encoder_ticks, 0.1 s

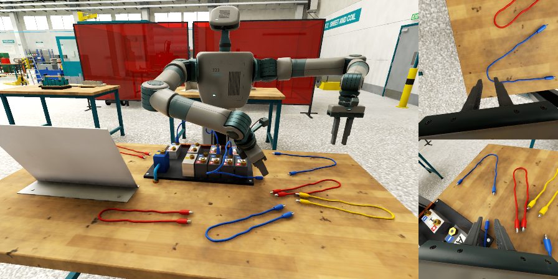R joints 82 16 -95 74 -58 69 -51, 598 67 921, -36 48 -80, 93 24 -28, 34. L joints 111 78 -118 120 -90 81 -151, 465 459 964, 0 0 -100, -22 -98 0, 34. Torso joints 733. Base. Camera 1325 -202 1327, -93 9 -36, 9 100 0
2982,2228,962,2885,1383,2838,1470,34,3307,2931,708,3413,1020,2971,326,34,733,0,0,2048

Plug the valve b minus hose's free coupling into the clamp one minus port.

2974,2231,955,2896,1371,2822,1478,34,3307,2930,708,3413,1020,2971,326,34,733,0,0,2048
